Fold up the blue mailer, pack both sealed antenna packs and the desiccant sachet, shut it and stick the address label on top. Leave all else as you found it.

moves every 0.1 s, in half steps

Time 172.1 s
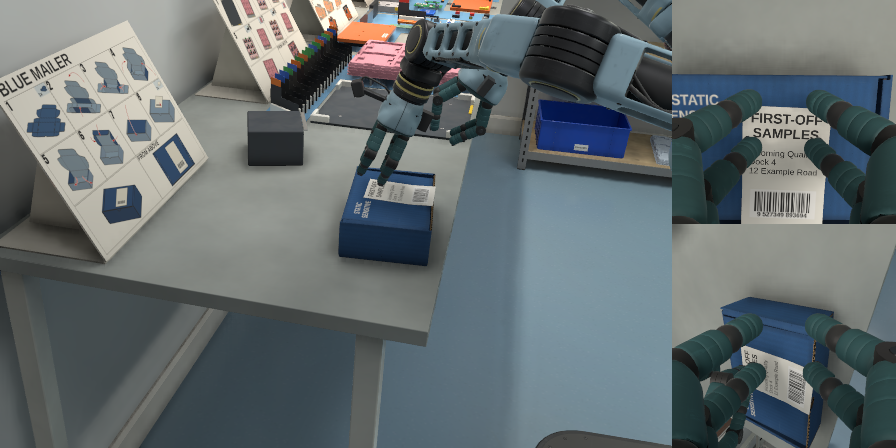C528 R553611557453588507587548488026t519479631i519521631m481521631r481479631e622540609 L523621531466594505514500599027t519521631i519478631m481477633r481522632e570554459

R515452622492500452500 L606484481
R515456624493500455500 L594508483m500502498
R514460626494500457500 L573530486
R512466605497500465500 L549544490
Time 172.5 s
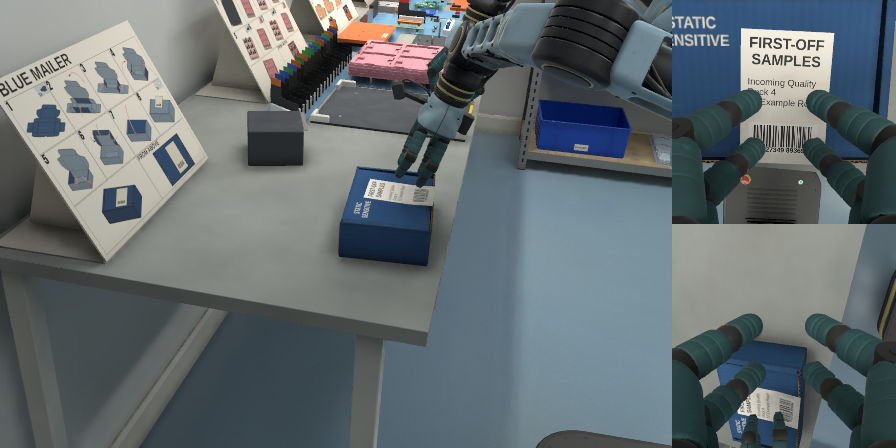C528 R555604577476597503596524486026t519479631i519521631m481521631r481479631e631544617 L537623529465594506514499599027t519521631i519478631m481479631r481521632e571548454

R511480567 L527550495
R507490528501500489500 L504542497
L478526501
L460512501
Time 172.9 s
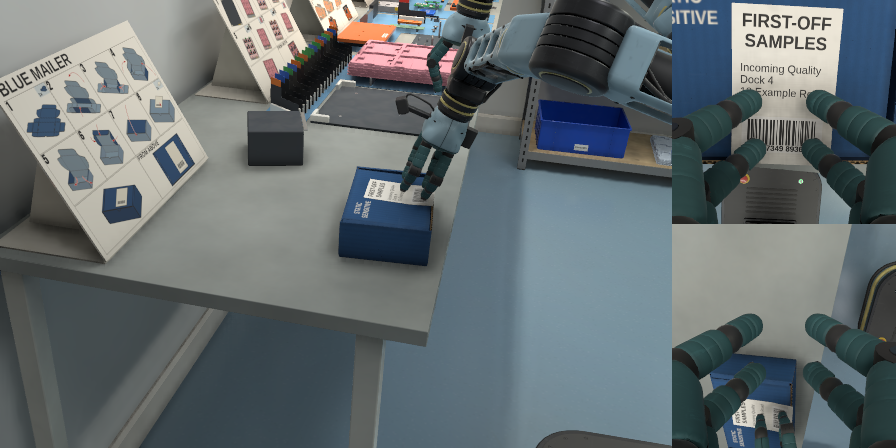C528 R557602583482598502597518486026t519479631i519521631m481521631r481479631e633545618 L538628529466594505514499599027t519521631i519478631m481480630r481520631e570551454

L445512503m500499501
R497502501 L442510506
L442510506
L442508506m500497502r500503501
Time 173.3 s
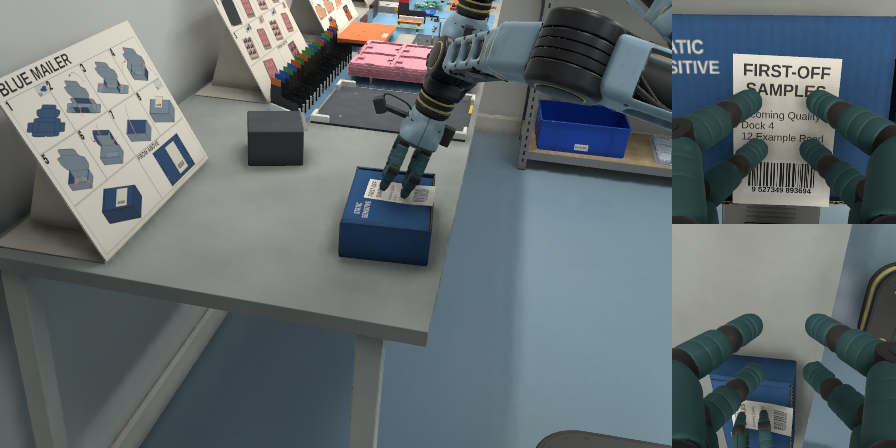C528 R556602583483598503597517486026t519479631i519521631m481521631r481479631e632545618 L529628530467594505514500599027t519521631i519478631m481481630r481519630e570554457

L440508505
L439510507m500496502r500504501
L439510507m500495502
L449510505m500494502r500504501
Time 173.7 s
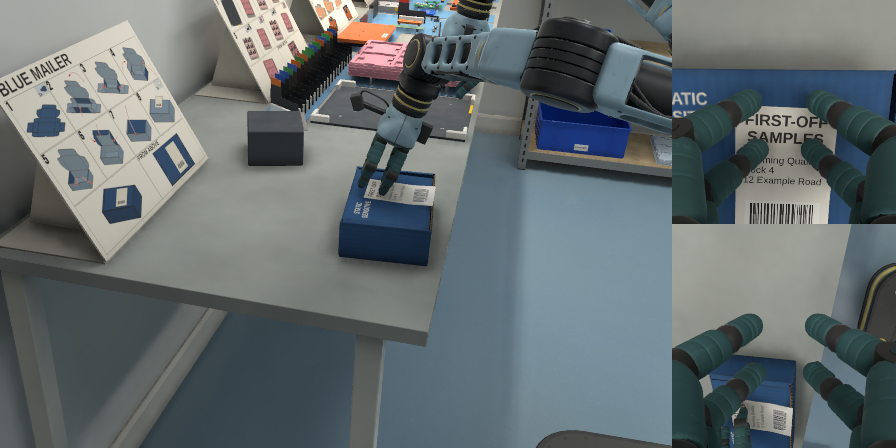C528 R556602583483598503597518486026t519479631i519521631m481521631r481479631e632545618 L520628531468594505514500599027t519521631i519478631m481482630r481520630e570558461

L466512502
Lm500493502
Lr500503502
L493512497m500493503
hold
Lm500492503r500504502
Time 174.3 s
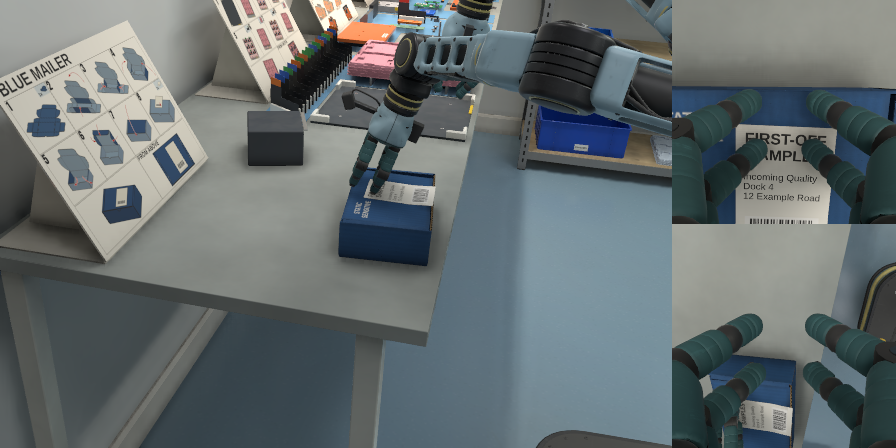C528 R556602583483598503597518486026t519479631i519521631m481521631r481479631e632545618 L517628532467594505514500599027t519521631i519478631m481481631r481521631e570560462

hold
R497502496
R495502497 Lm500491503
hold
R495500497
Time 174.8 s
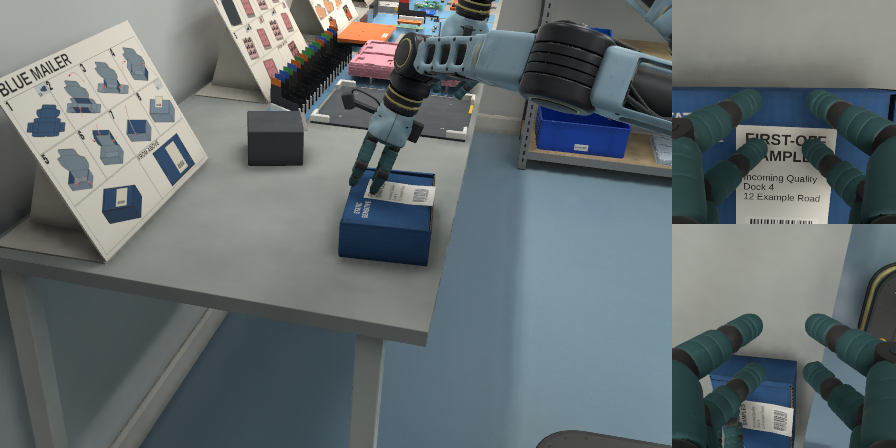C528 R556603583483598503597517486026t519479631i519521631m481521631r481479631e632545618 L517628532467594505514500599027t519521631i519478631m481481631r481521631e570560462

Lm500490503
Lr500504501
hold
L497514496m500489502r500505501
L516514494
L541514488m500488503
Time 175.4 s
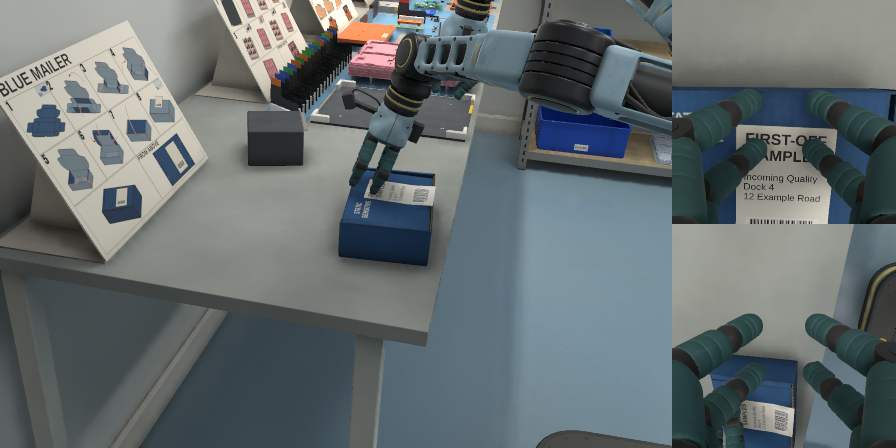C528 R556603583483598503597517486026t519479631i519521631m481521631r481479631e632545618 L517628531467594505514500599027t519521631i519478631m481481631r481521631e570559462

L567514485m500488503e500468471
L581514483
R504498497 L576514485r500502501
L559514488m500493502r500500501
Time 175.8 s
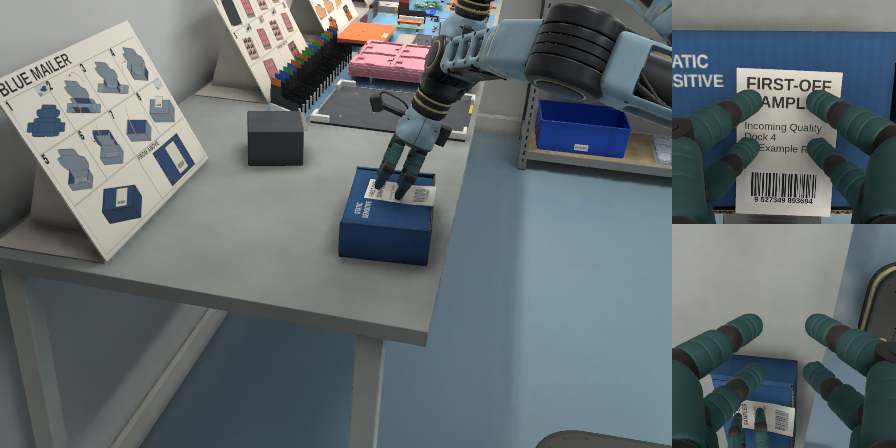C528 R556603583483598503597517486026t519479631i519521631m481521631r481479631e632545618 L529628529465594505514500599027t519521631i519478631m481474632r481524632e570553457

L544514492m500495501r500499500
L537514493m500497501r500498500
L535514492m500499501r500498500
L535514492m500500501r500498500
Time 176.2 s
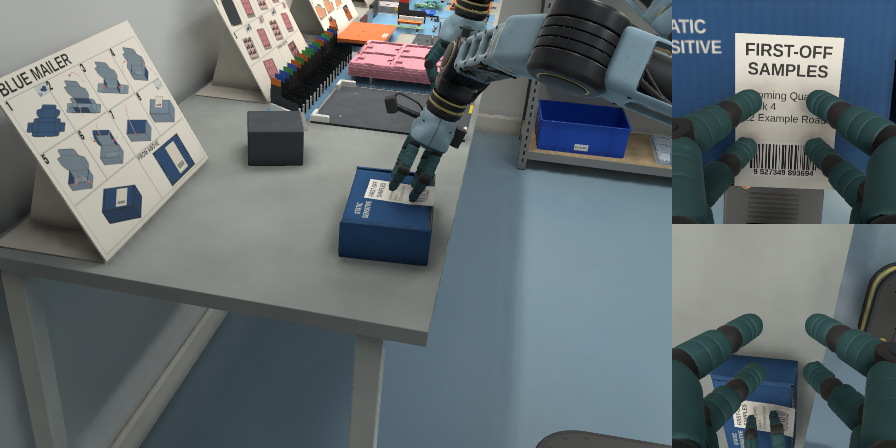C528 R555603583483598503598517486026t519479631i519521631m481521631r481479631e632545618 L534628529465594505514500599027t519521631i519478631m481473632r481522632e570551456

L537514493m500501501
L537516493m500502501
L529516494m500503501
Lm500503501
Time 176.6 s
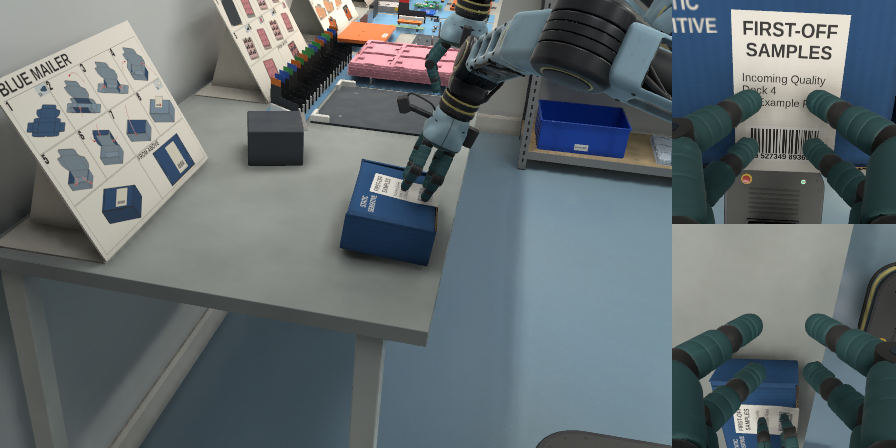C528 R556603583483598503597517486026t519479631i519521631m481521631r481479631e632545618 L539627528466594504515501599027t519521631i519478631m481474632r481521631e571550455

L511506496m500504501
L505488498m500505501r500499500
L503470499m500505501
L500452500m500503500
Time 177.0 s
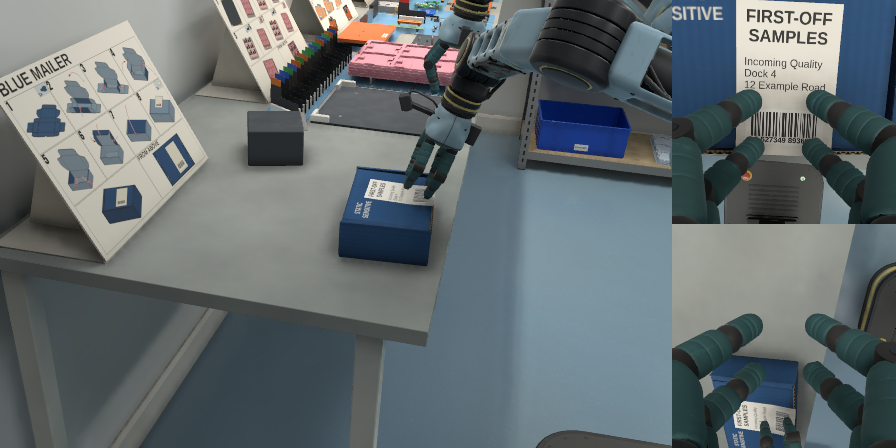C528 R555603583483599503598517486026t519479631i519521631m481521631r481479631e632546618 L540625528466594505514500599027t519521631i519478631m481479633r481521631e571549454

L504454497m500501499
hold
hold
hold
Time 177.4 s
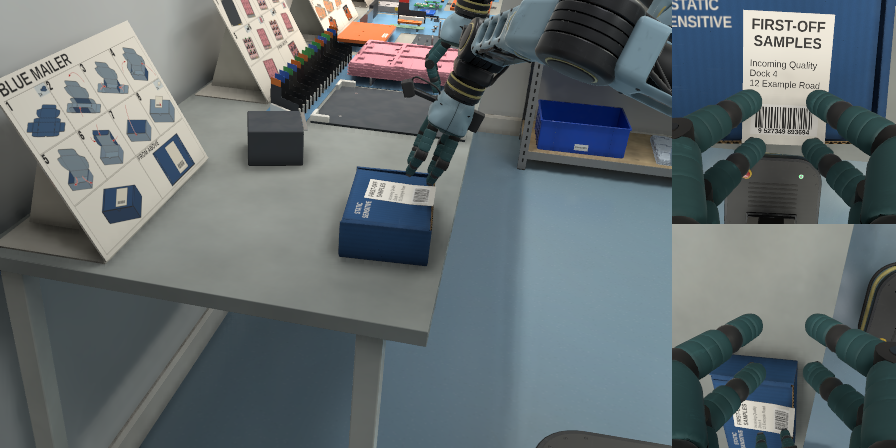C528 R556603583483598503597517486026t519479631i519521631m481521631r481479631e632545618 L540621528466594505514500599027t519521631i519478631m481480632r481521631e572546453

hold
hold
Rt500490500i500510500m500510500r500490500 L505468476t500509501i500491500m500490500r500510500
Rt500478500i500522500m500521500r500478500 L504440449t500521501i500479500m500478500r500522500
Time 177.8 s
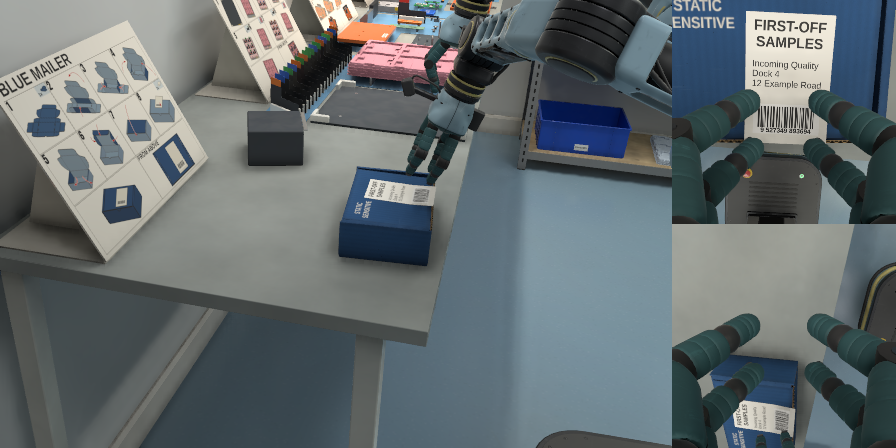C528 R555603583483598503598517486029t519478631i519522631m481522631r481478631e632545618 L540620527466594505514500599029t519523631i519477631m481478632r481522631e572546452

Rm500521500 L501434414t500520500
Rr500485500 L496448387m500485499
L491464370r500507499e521482381
L489472364i500497500
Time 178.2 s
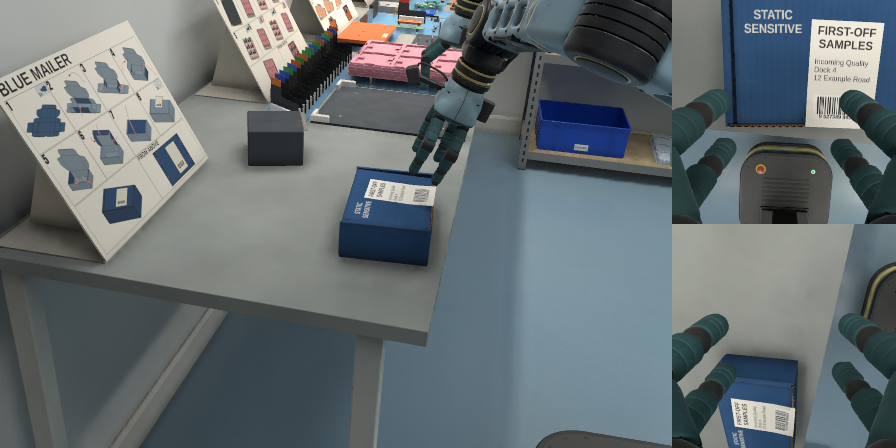C528 R555603583483598503598517486068t519458631i519542631m481542631r481458631e632545618 L539610509466594506514499599068t519542631i519458631m481458631r481542631e574541436

L488474362
L490474362
L490474361
L492476368
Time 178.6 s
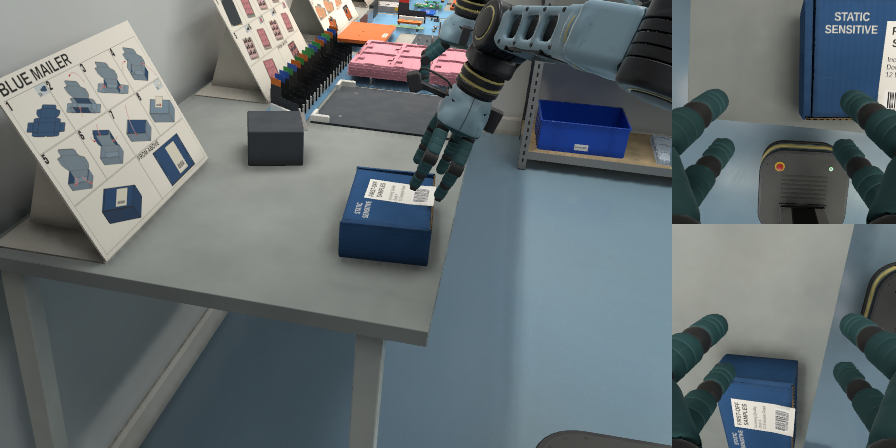C528 R555603583483598503598517486069t519458631i519543631m481543631r481457631e632545618 L537606490466594506514499599069t519543631i519457631m481457631r481543631e581542415

L494482404e540514428
Re497494496
hold
hold
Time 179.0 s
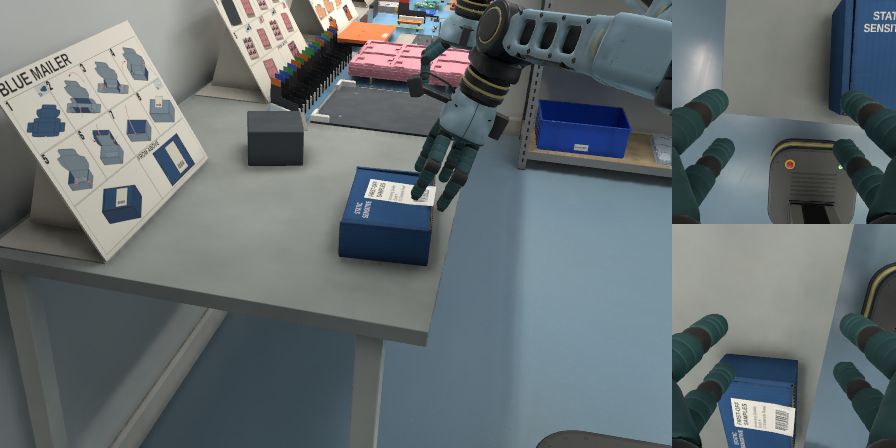C528 R555603583483598503598517486069t519458631i519543631m481543631r481457631e632545618 L537604478466594506514499599069t519543631i519457631m481457631r481543631e586544405

L501500498
hold
hold
hold
R504498500
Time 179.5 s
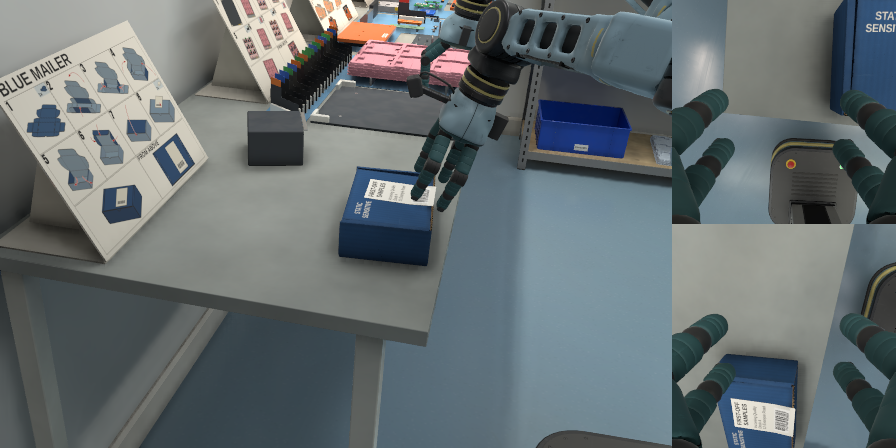C528 R555603583483598503598517486069t519458631i519543631m481543631r481457631e632545618 L537604478466594505514500599069t519543631i519457631m481457631r481543631e586544405

R507498499
hold
hold
hold
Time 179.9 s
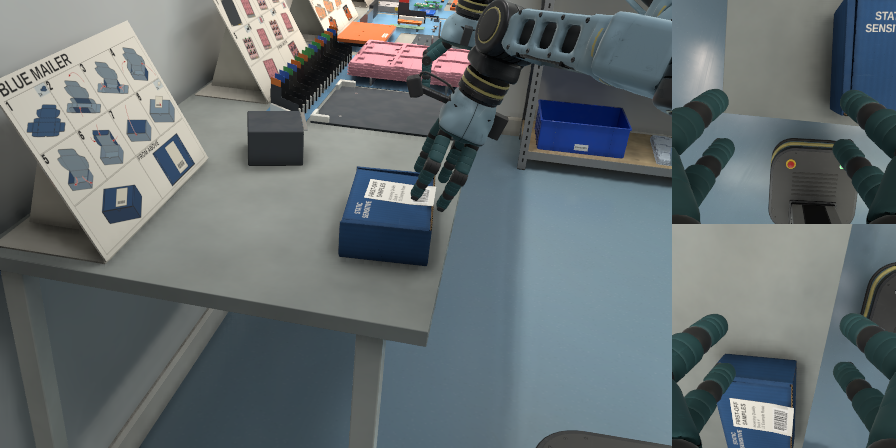C528 R556603583483598503597517486069t519458631i519543631m481543631r481457631e633545618 L537604478466594505514500599069t519543631i519457631m481457631r481543631e586544405

hold
hold
hold
hold
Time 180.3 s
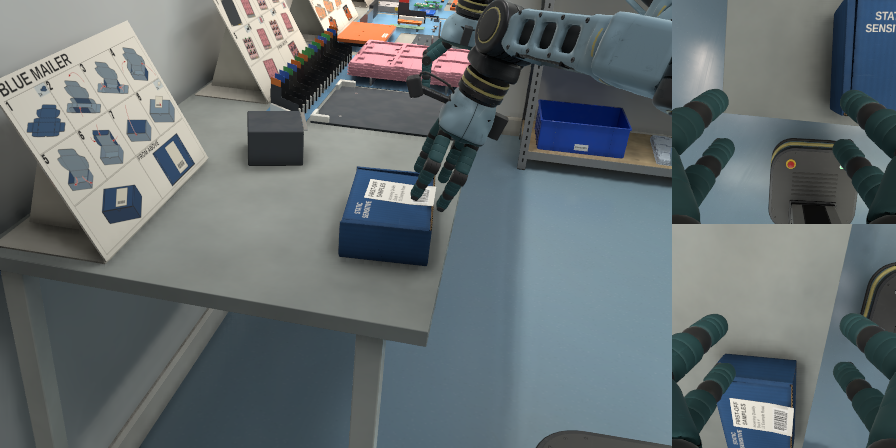C528 R556603583483598503598517486069t519458631i519543631m481543631r481457631e633545618 L537604478466594505514500599069t519543631i519457631m481457631r481543631e586544405

hold
hold
hold
hold
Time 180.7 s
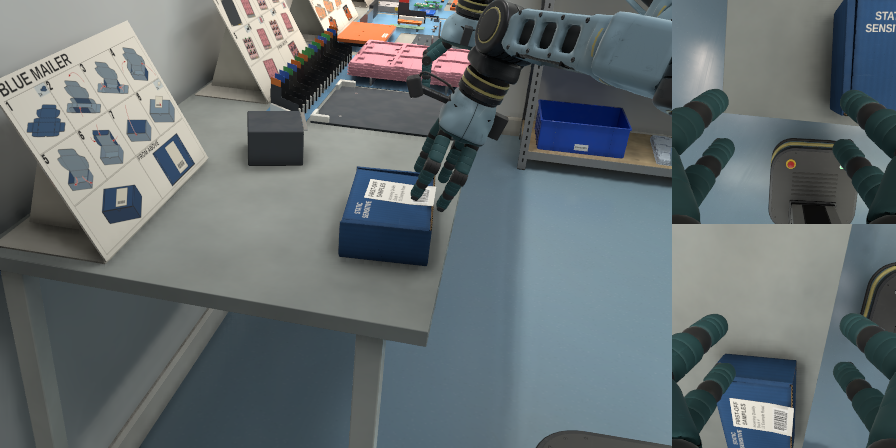C528 R556603583483598503598517486069t519458631i519543631m481543631r481457631e633545618 L537604478466594505514500599069t519543631i519457631m481457631r481543631e586544405

done
